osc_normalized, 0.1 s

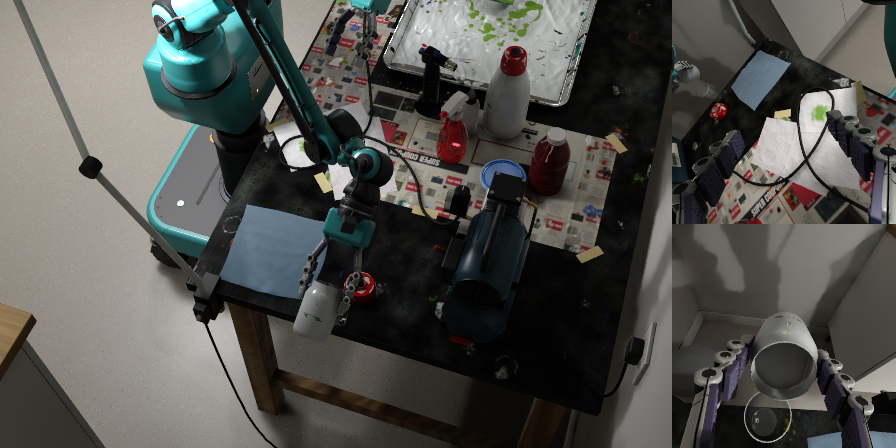R 501 -635 150, -9 -84 -54, -99 10 0, 66. L 352 -102 215, -18 -76 -63, -80 49 -35, 92. Camera 847 -1361 1568, -22 52 -83, 94 34 -4

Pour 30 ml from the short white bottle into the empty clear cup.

[0.000, -0.001, -0.013, -0.015, 0.005, 0.000, 0.10, 0.000, 0.000, 0.000, 0.000, 0.000, 0.000, -0.59]
